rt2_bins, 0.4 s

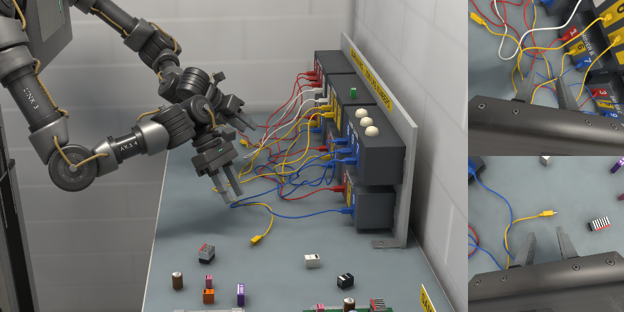R 576 -255 108, 43 -29 -85, -51 -86 4, 37. L 611 77 146, 67 30 -68, 67 -65 37, 37. Base. Camera 610 -1616 813, -2 91 -41, 100 1 -2

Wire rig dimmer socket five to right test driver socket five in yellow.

0 139 119 117 129 124 70 169 125 174 109 139 148 177 169 128 128 128
